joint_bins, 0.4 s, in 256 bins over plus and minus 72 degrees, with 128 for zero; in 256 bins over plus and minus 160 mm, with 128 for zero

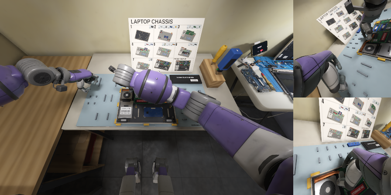R joints 74 4 -69 90 16 -106 114, 491 66 35, 0 24 -97, 70 -69 -18, 6, tips 18 32 107, 18 63 109, 7 44 74, -10 40 66. L joints 94 78 -88 112 71 -35 10, 473 290 83, 0 0 -100, -87 50 0, 11, tips 18 -28 106, 17 -66 108, 6 -44 74, -10 -40 66. Torso joints 408. Base. Head 0 60. Camera 161 0 511, 50 0 -87, 0 -100 0

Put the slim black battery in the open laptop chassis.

129 128 129 129 128 126 128 16 128 128 128 128 127 127 128 128 128 128 128 128 128 128 128 128 128 128 128 32 128 128 128 128 128 128 128 128 128 128 128 128 128 128 128 128 128 128
